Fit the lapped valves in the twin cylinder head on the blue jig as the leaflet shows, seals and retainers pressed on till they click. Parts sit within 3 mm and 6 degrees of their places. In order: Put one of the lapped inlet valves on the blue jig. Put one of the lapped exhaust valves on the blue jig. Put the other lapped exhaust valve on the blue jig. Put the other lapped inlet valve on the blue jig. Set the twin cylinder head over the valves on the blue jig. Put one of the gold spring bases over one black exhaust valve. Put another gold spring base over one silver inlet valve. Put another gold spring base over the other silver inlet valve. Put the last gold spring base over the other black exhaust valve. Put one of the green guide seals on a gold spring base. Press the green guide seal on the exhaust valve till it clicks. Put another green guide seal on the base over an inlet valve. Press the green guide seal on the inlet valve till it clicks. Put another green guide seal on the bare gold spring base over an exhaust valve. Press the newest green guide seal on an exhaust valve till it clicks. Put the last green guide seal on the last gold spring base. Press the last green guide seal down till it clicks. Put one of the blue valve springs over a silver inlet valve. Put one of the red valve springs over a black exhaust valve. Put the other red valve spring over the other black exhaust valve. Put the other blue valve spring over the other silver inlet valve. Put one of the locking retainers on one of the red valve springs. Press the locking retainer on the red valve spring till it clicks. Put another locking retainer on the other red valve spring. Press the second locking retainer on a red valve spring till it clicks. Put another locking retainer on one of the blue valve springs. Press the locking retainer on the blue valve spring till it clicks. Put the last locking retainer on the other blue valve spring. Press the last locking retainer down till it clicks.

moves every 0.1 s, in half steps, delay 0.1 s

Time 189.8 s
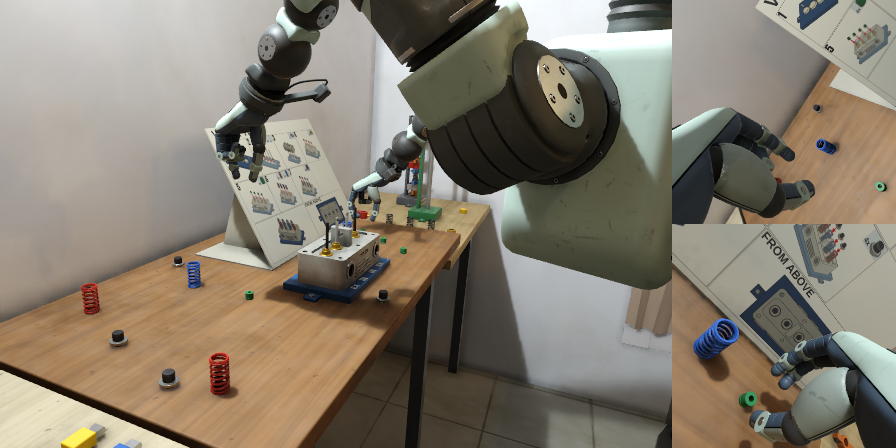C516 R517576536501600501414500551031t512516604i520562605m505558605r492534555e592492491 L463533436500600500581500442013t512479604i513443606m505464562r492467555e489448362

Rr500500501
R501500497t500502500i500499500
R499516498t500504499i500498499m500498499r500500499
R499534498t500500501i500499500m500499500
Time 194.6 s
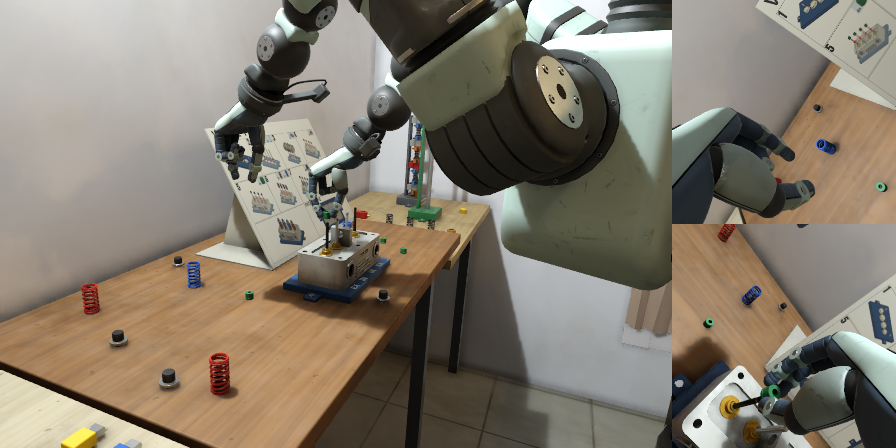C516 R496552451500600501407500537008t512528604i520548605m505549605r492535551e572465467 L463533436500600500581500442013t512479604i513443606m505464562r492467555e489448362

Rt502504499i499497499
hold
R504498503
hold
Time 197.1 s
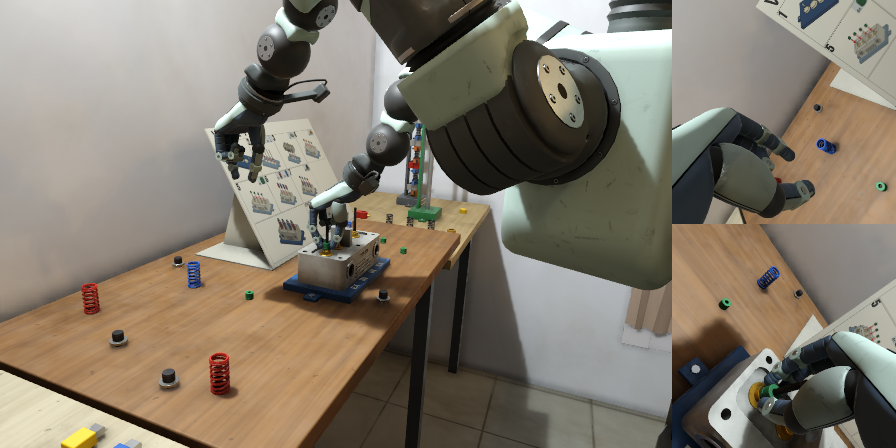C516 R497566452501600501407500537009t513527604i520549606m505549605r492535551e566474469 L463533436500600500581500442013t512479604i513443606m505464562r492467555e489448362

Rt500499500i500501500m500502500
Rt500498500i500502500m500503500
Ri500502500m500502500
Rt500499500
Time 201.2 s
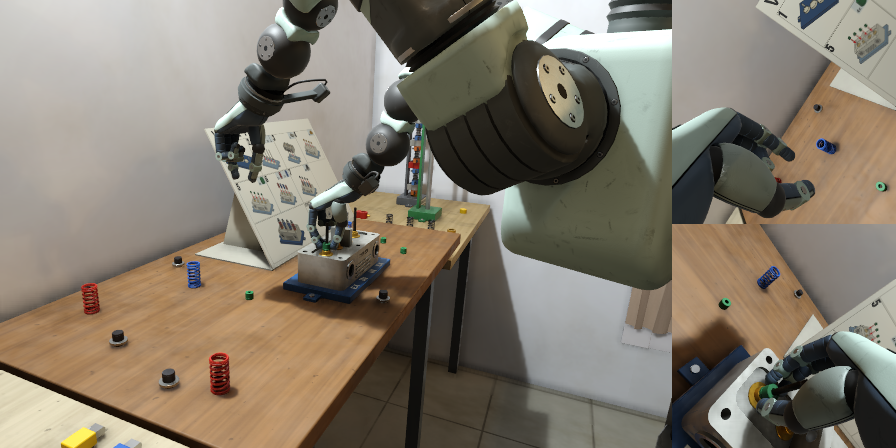C516 R497566452501600501407500537011t513527605i520551606m505550606r492534556e566474468 L463533436500600500581500442013t512479604i513443606m505464562r492467555e489448362

R502494499t500503499i499497499m500498499
R502488499m500498500r500500499
R504474498
R504466498r500500499
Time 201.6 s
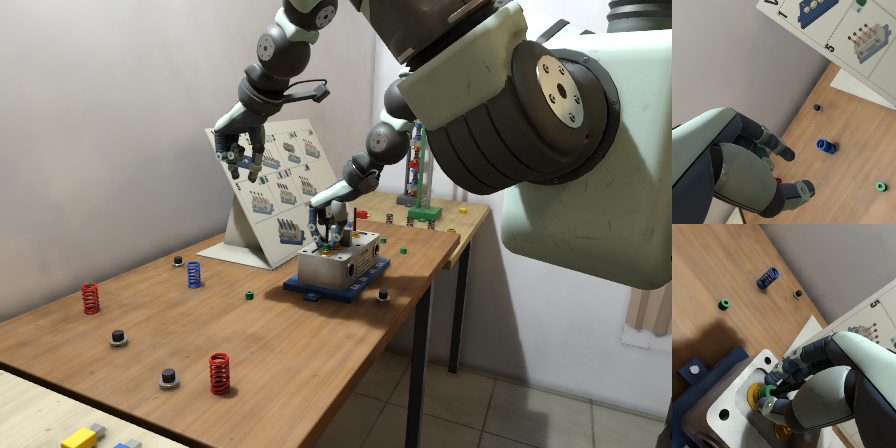C516 R497565452501600501407500537008t513528604i520549605m505548605r492534554e567472468 L463533436500600500581500442013t512479604i513443606m505464562r492467555e489448362

R504476500i500499500m500500499e509494505
Rt500500501i500501500m500502500r500500502
R502498499
hold
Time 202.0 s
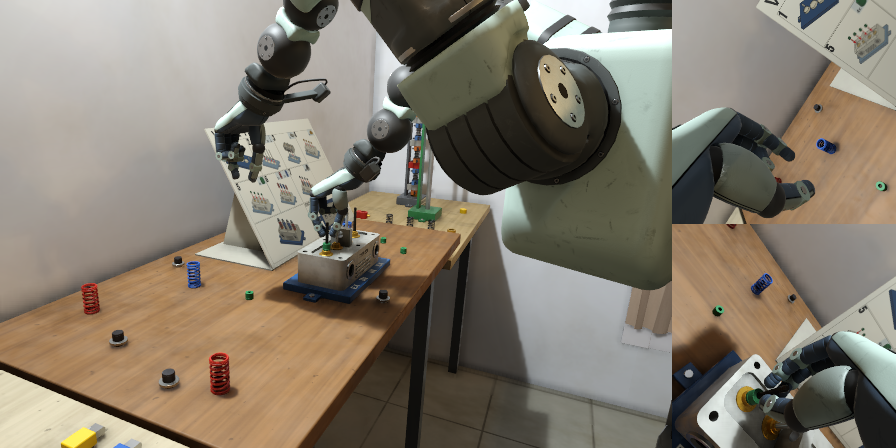C516 R497561452501600501407500537005t513530604i519548605m505548605r492534554e568471469 L463533436500600500581500442013t512479604i513443606m505464562r492467555e489448362

R502494499t500498500i500503501m500502501
R504472500t500496499i500505500m500504500
R505446502t500499499i500501500m500501500
R512426521501498502500t500496500i500503500m500503500
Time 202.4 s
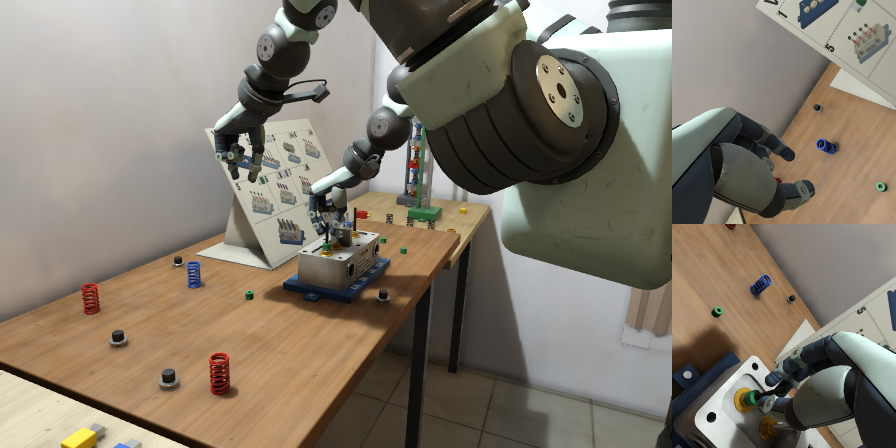C516 R497559452501600501407500537009t513529605i519551605m505550605r492534556e569469468 L463533436500600500581500442013t512479604i513443606m505464562r492467555e489448362

R522422543500496500500t500494500i500506500m500506500
R535450570
R544488590500498500500
R549518599500498500500e567528557
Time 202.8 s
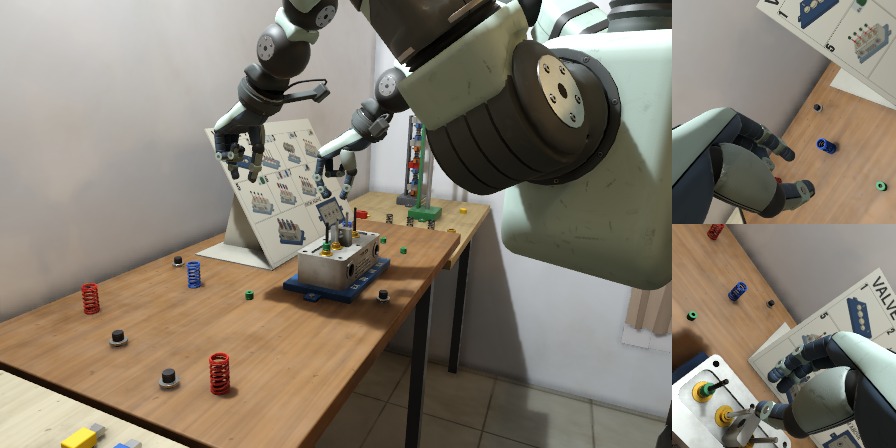C516 R502545463501600501407500535021t512523604i519557605m505557605r492534556e584463474 L463533435500600500581500442013t512479604i513443606m505464562r492467555e489448362

R548532597500498500500
R546540593500498500500
R544542590
R544546590500498500500
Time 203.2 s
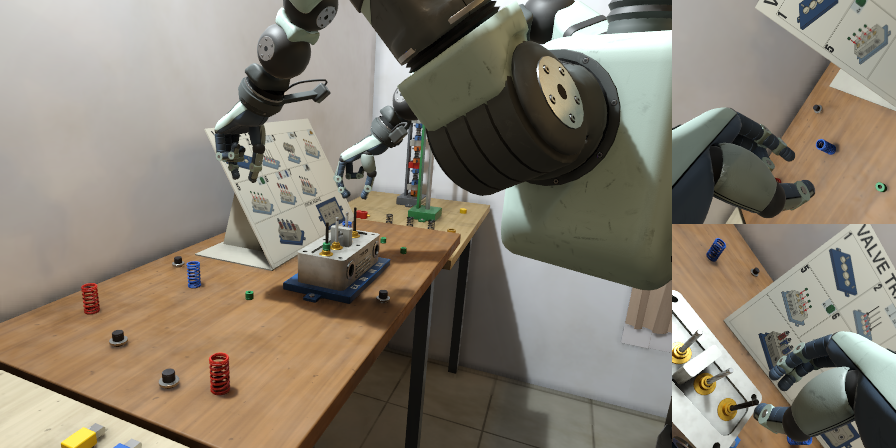C516 R511551481501600501406500534023t512522604i519557605m505557605r492534556e594468482 L463533436500600500581500442013t512479604i513443606m505464562r492467555e489448362

R542548591
R542550589
R542550589501498502500e534548526
R543552586e531550523
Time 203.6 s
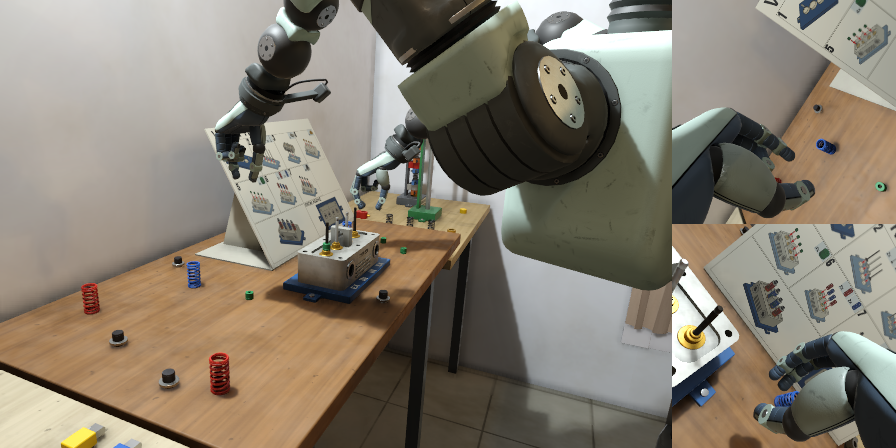C516 R519561500501600501406501533023t512522604i519558605m505557605r492534556e604477489 L463533436500600500581500442013t512479604i513443606m505464562r492467555e489448362

R540554581e517548518
R532550563500498500500e506542513
R520542542
R509524520
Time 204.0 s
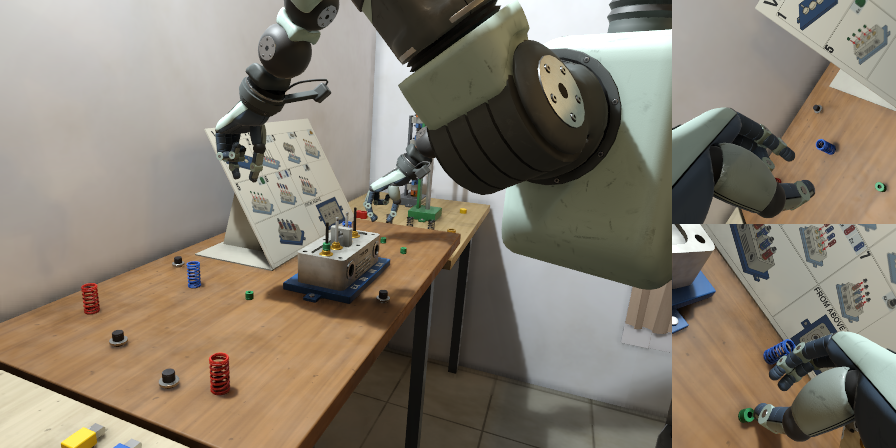C516 R528574518501600500405501531023t512522604i519558605m505557605r492534556e609488493 L464533436500600500581500442013t512479604i513443606m505464562r492467555e489449362

hold
R501498497
hold
hold
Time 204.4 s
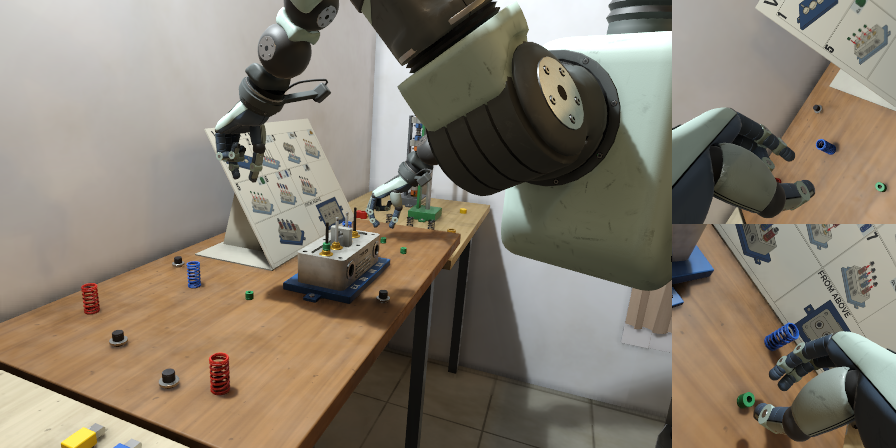C516 R529576520501600500405500531023t512522604i519558605m505557605r492534556e609489494 L463533436500600500581500442013t512479604i513443606m505464562r492467555e489449362

hold
R498498496
hold
R500498496
hold
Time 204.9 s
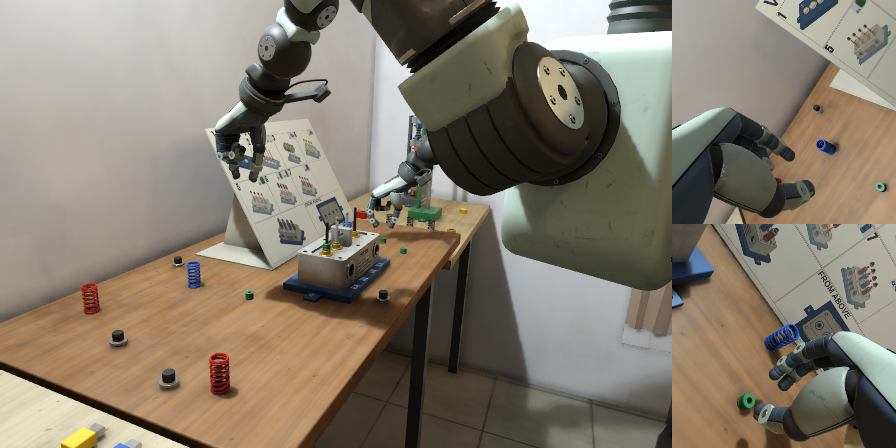C516 R528576520501600500405500531023t512522604i519558605m505557605r492534556e608489494 L463533436500600500581500442013t512479604i513443606m505464562r492467555e489449362

hold
R503518496
R503538496
R503542496
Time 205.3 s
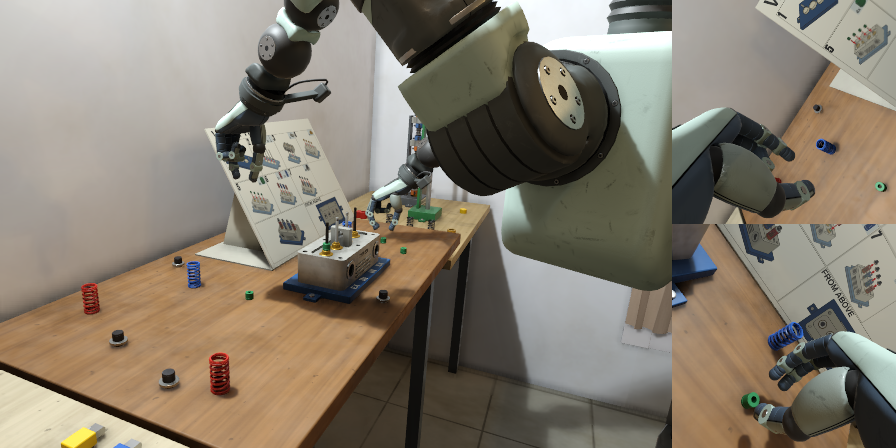C516 R529579519501600500405501531023t512522604i519558605m505557605r492534556e608489494 L463533436500600500581500442013t512479604i513443606m505464562r492467555e489449362

R502532499502502499500
R502518499
R501504497500500500500
R501498497
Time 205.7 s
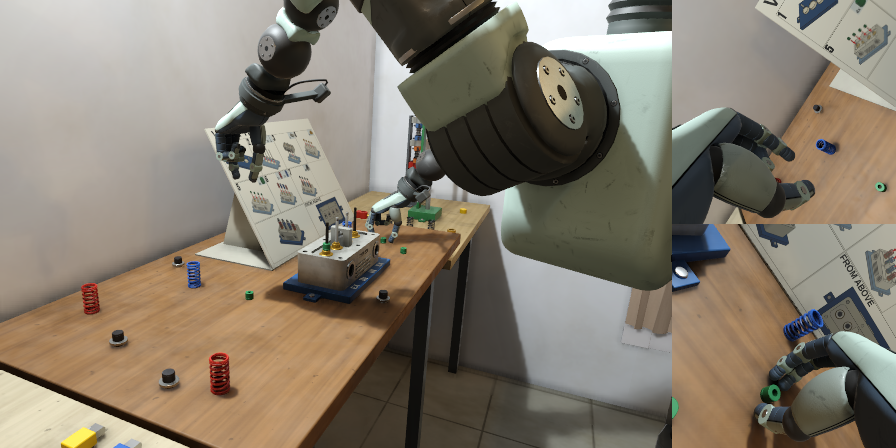C516 R529585519501600501405501532023t512522604i519558605m505557605r492534556e606493494 L463533436500600500581500442013t512479604i513443606m505464562r492467555e489449362

Rt500501500i500499500m500499500
Rt500504500i500496500m500495500
R502498499
Rt500504500i500496500m500495500
Rt500503500i500496500m500496500
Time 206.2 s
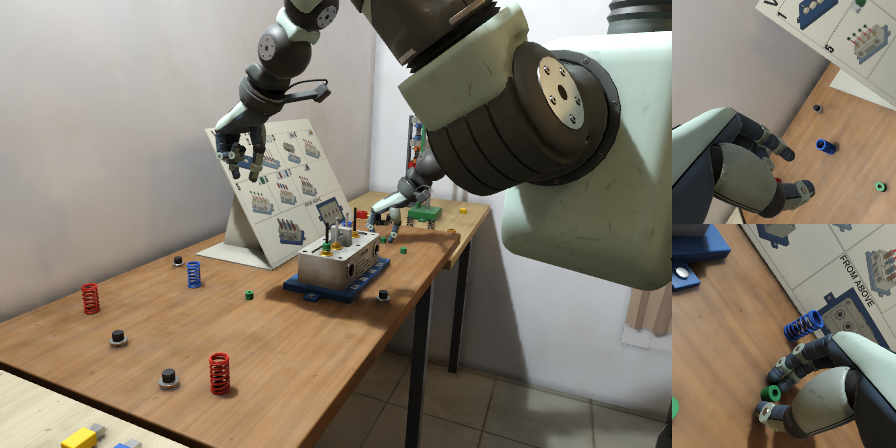C516 R529585519501600501405501532017t513524604i519555605m505554605r492534556e606493494 L463533436500600500581500442013t512479604i513443606m505464562r492467555e489449362

Rt500503500i500496500
Ri500499500r500500499
Rt500499500i500499500r500500499
Rt500499500
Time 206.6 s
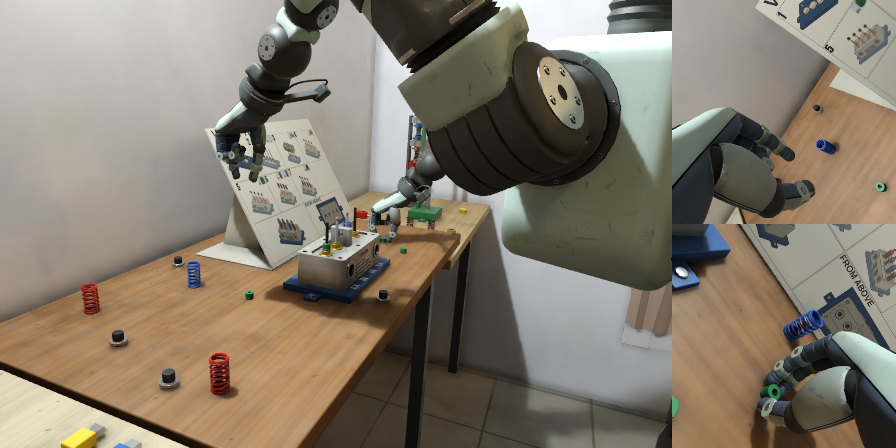C516 R529585519501600501405501532010t513528604i519551605m505550605r492534556e606493494 L463533436500600500581500442013t512479604i513443606m505464562r492467555e489449362

Rt500503499i500498499m500498499r500500499
Rr500500498
Rt500500501i500499500m501500500r500500501
Rt500501500m500499500r500500501
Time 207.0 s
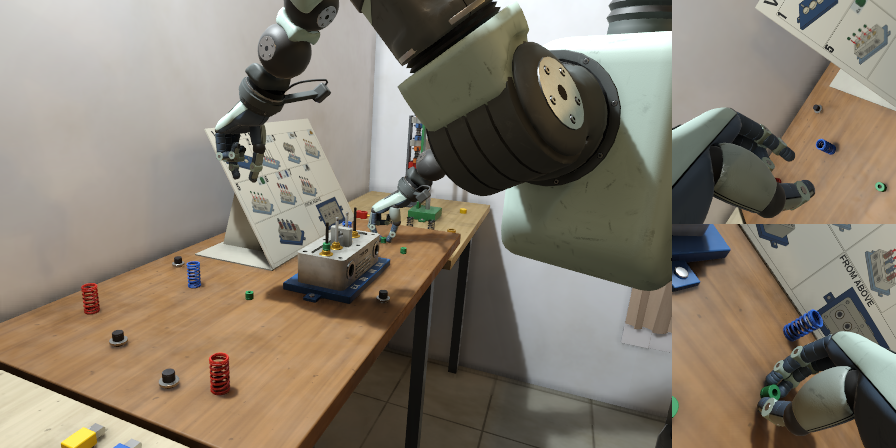C516 R529585519501600501405501532009t513528604i520550605m505549605r492534554e606493494 L463533436500600500581500442013t512479604i513443606m505464562r492467555e489449362

Rt500502500r500500499
Rt501504499i500498500m499497500
R501494497
R501476497t500504499r500500498
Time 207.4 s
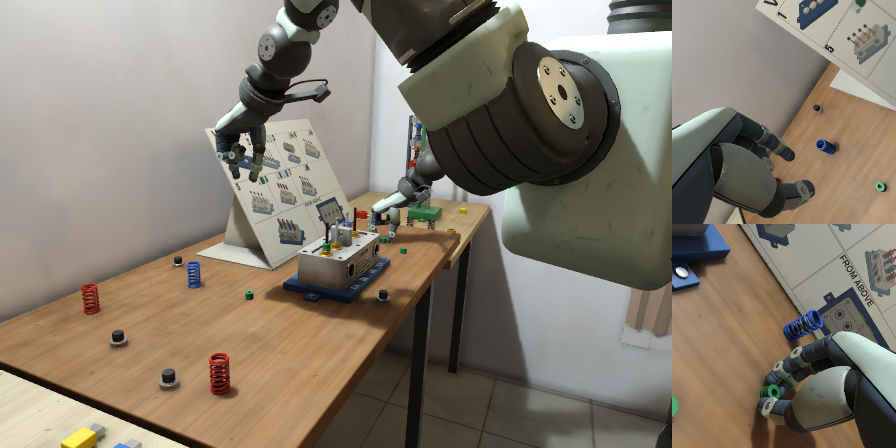C516 R529585519501600501405501532009t513528604i520550605m505549605r492534554e606493494 L463533436500600500581500442013t512479604i513443606m505464562r492467555e489449362

R499454494i500497499m500498499r500501498
R492428477500498500500t500504499
R483410459500496500500
R474410439500496500500e499450485
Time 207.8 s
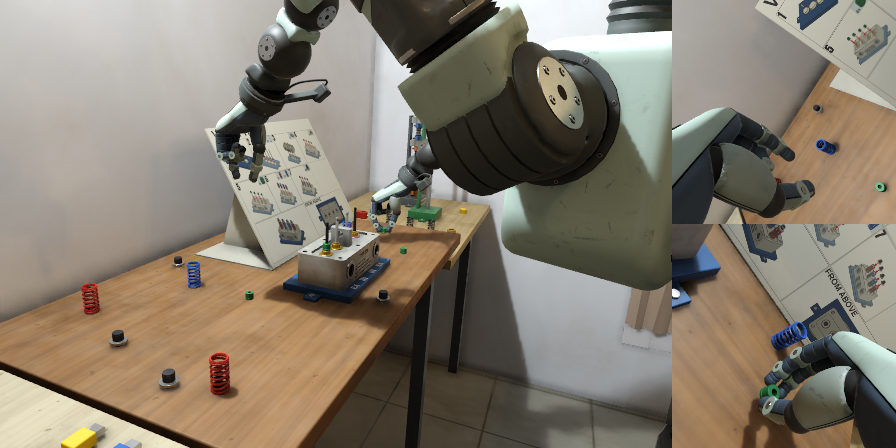C516 R528576518501600501405501531008t513528604i520549605m505548605r492535551e608488493 L463533436500600500581500442013t512479604i513443606m505464562r492467555e489449362

R464420424500496500500e488456484
R460432415500496500500
R457442408500496500500
R457452403499496498500
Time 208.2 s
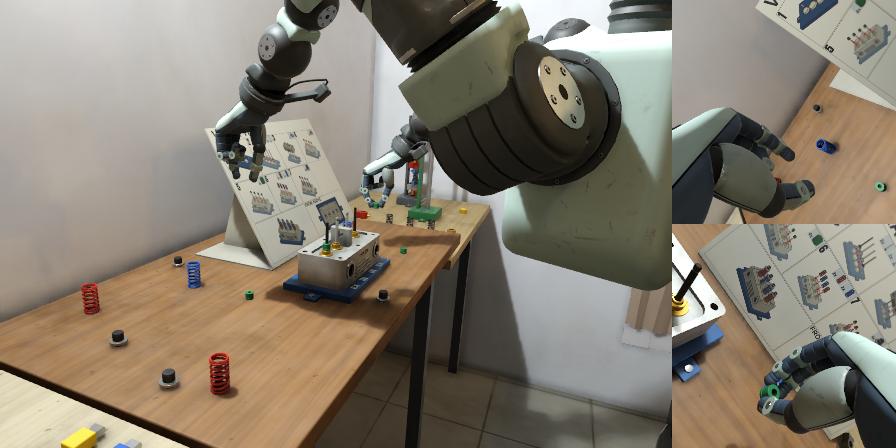C516 R521559503501600501404500528007t513528604i520549605m505548605r492535551e607477489 L463533436500600500581500442013t512479604i513443606m505464562r492467555e489448362

R455458400499496498500
R454464398500496500500
R453470396500496500500e442476470
R454480398500496500500
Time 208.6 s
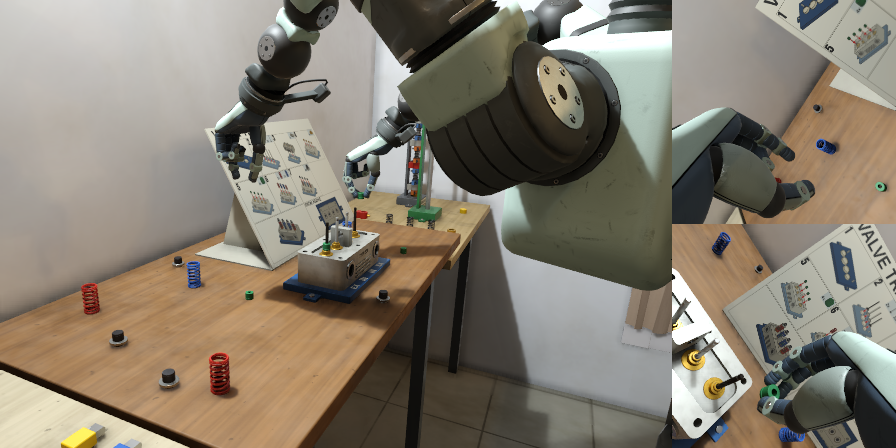C516 R511550482501600501403501526007t513528604i520549605m505548605r492535551e597468483 L463533436500600500581500442013t512479604i513443606m505464562r492467555e489449362

R456494401500496500500
R467516425500496500500
R480532452498496501500
R492526479
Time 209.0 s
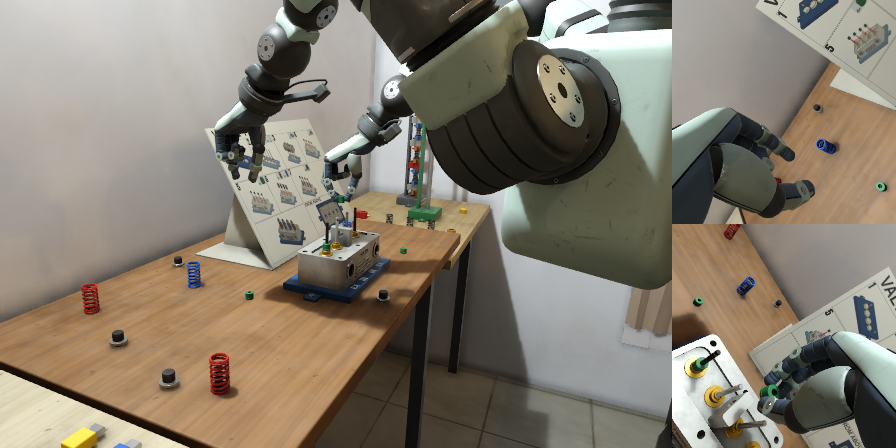C516 R502549463501600501403501523007t513528604i520549605m505548605r492535551e584465476 L463533436500600500581500442013t512479604i513443606m505464562r492467555e489448362

R500510496
hold
hold
hold
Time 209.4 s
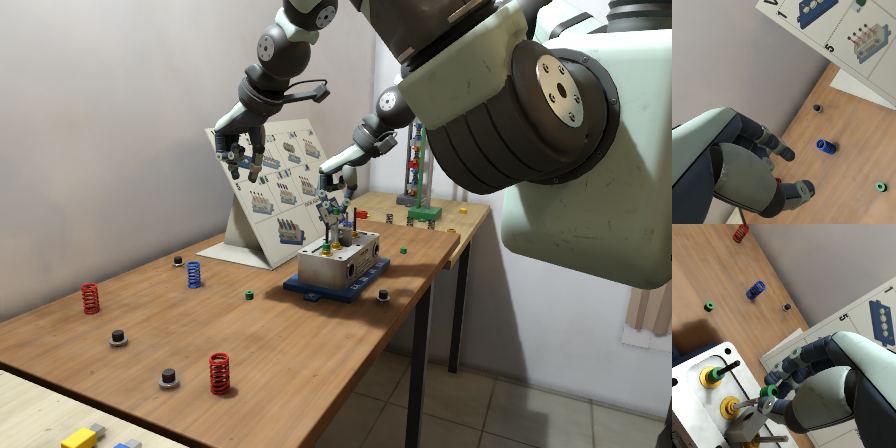C516 R501552460501600500402501522007t513528604i520549605m505548605r492535551e581467476 L463533436500600500581500442013t512479604i513443606m505464562r492467555e489448362

hold
R503500501
hold
hold
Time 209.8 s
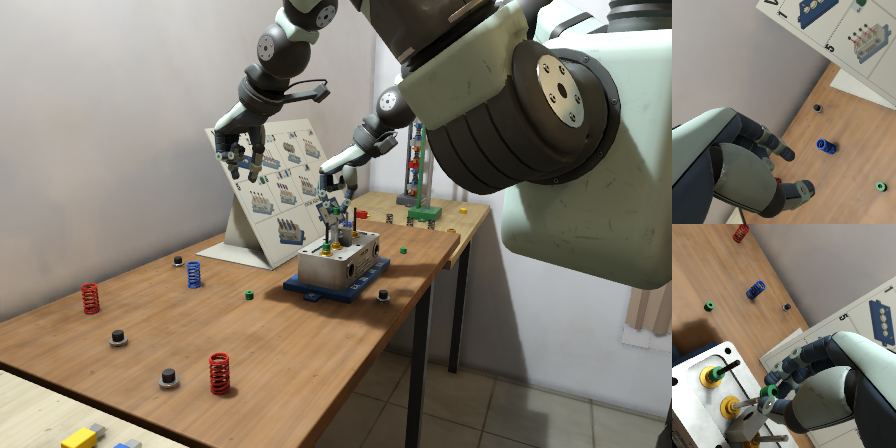C516 R501552460501600500402501522007t513528604i520549605m505548605r492535551e581467476 L463533436500600500581500442013t512479604i513443606m505464562r492467555e489448362

R504498500
hold
hold
R502502499503500501500
R503504501
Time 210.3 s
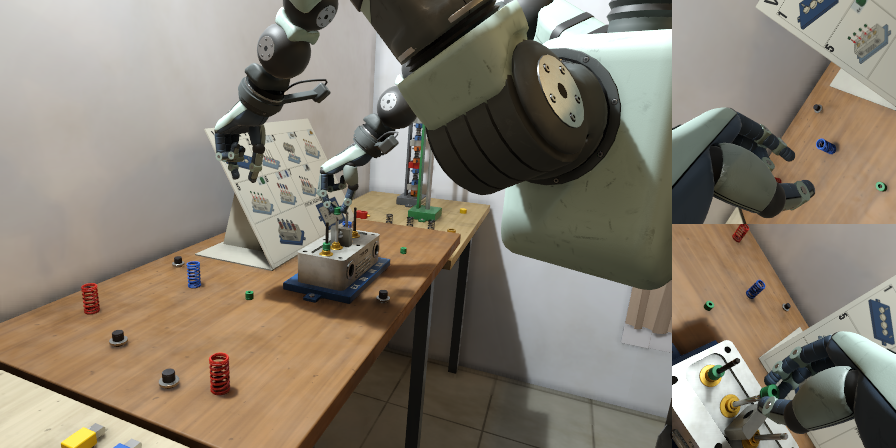C516 R501552461501600501402501522007t513528604i520549605m505548605r492535551e581467476 L463533436500600500581500442013t512479604i513443606m505464562r492467555e489448362

R504508500
R502512499
R502522499
R502534499
